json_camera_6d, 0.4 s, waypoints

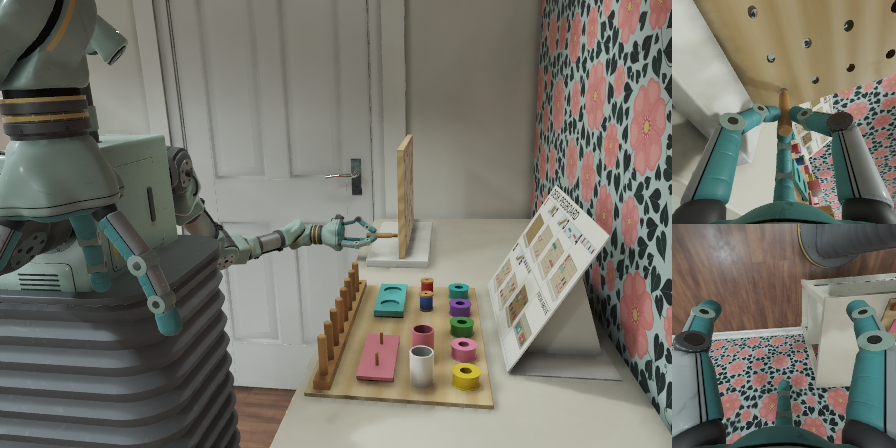R -214 75 444, 5 96 27, 71 -22 67, 142, tips 0 -82 147, 71 41 147, -71 41 147. L 107 35 1545, 98 1 -21, -1 -99 -10, 11, tips 0 15 145, 12 -6 145, -11 -6 145. Base. Camera 530, -5 -96 -26
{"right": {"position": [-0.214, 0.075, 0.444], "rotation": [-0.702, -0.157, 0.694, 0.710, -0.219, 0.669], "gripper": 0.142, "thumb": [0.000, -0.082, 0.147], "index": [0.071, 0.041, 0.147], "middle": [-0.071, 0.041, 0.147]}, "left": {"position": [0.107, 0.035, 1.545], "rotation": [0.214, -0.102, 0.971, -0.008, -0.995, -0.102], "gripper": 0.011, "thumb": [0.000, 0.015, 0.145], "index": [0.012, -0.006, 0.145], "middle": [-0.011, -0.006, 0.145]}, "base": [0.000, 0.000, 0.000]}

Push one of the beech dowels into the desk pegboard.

{"right": {"position": [-0.214, 0.075, 0.444], "rotation": [-0.702, -0.158, 0.694, 0.710, -0.220, 0.669], "gripper": 0.142, "thumb": [0.000, -0.082, 0.147], "index": [0.071, 0.041, 0.147], "middle": [-0.071, 0.041, 0.147]}, "left": {"position": [0.121, 0.034, 1.542], "rotation": [0.227, -0.101, 0.969, -0.005, -0.995, -0.102], "gripper": 0.000, "thumb": [0.000, 0.007, 0.141], "index": [0.002, 0.000, 0.139], "middle": [-0.001, -0.001, 0.140]}, "base": [0.000, 0.000, 0.000]}
